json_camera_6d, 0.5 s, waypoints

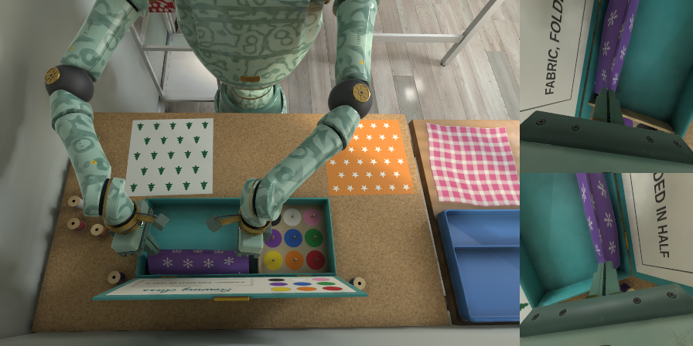R -255 180 730, 17 65 74, 2 75 -66, 2. L -45 184 735, -24 65 72, -2 -75 66, 2. Base. Camera 842, 3 -37 -93
{"right": {"position": [-0.255, 0.180, 0.730], "rotation": [0.985, -0.132, -0.112, 0.025, 0.749, -0.663], "gripper": 0.002}, "left": {"position": [-0.045, 0.184, 0.735], "rotation": [-0.970, -0.146, -0.192, -0.019, -0.750, 0.661], "gripper": 0.002}, "base": [0.000, 0.000, 0.000]}

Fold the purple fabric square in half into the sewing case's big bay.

{"right": {"position": [-0.256, 0.166, 0.763], "rotation": [0.985, -0.122, -0.121, 0.023, 0.793, -0.609], "gripper": 0.005}, "left": {"position": [-0.046, 0.169, 0.768], "rotation": [-0.970, -0.137, -0.202, -0.013, -0.799, 0.601], "gripper": 0.005}, "base": [0.000, 0.000, 0.000]}
